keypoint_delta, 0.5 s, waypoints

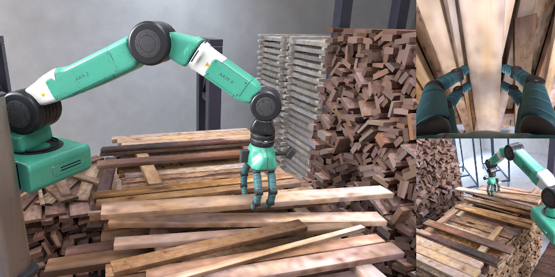R 131 431 844, -4 100 2, 23 3 -97, 53, tips 18 -36 146, 18 34 146, -18 34 146, -18 -35 146. Camera 542, 0 31 95, 100 -2 0

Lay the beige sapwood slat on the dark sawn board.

R498496510503501484496500514t500527492i500462486m500461485r500539486
